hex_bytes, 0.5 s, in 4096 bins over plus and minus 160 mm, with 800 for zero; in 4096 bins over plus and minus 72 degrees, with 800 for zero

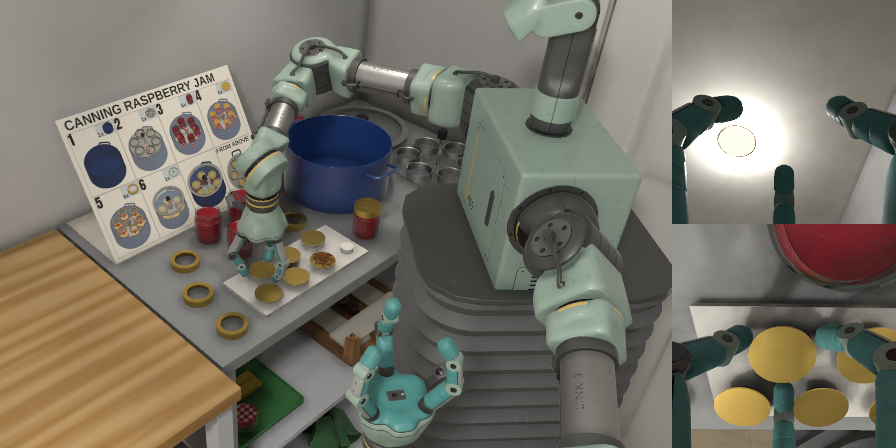R -94 897 1090, 0 100 0, 95 0 30, 55, tips 0 -35 147, 31 18 146, -31 18 147. L 102 532 539, 0 -100 0, -20 0 98, 72, tips 0 44 146, 38 -22 147, -38 -22 147. Base. Camera 926, 3 58 81, 100 -6 0

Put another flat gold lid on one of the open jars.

7FC7F97BD800800800ACF8008167FD7EA7F48018247F37F58008008008008008007E8800800800800800800800800800800800800
